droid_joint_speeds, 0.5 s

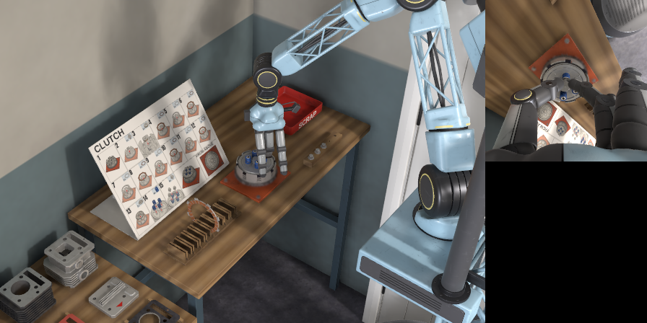R joints 42 36 55 116 -39 49 -106, 633 13 115, 0 0 -100, -79 62 0, 7, tips 0 -16 176, 30 107 171, 0 14 178, -30 96 176. Torso joints 487. Base. Camera -359 1367 1486, 47 -60 -65, -78 -63 1

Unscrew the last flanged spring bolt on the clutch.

[0.03, 0.01, 0.04, 0.00, -0.01, 0.02, -0.16, 1.00, 0.000, -0.009, 0.004, 0.000, 0.000, 0.000, 0.000, 0.015, 0.008, 0.000, 0.000, 0.000, 0.000, 0.000, 0.000, 0.000]
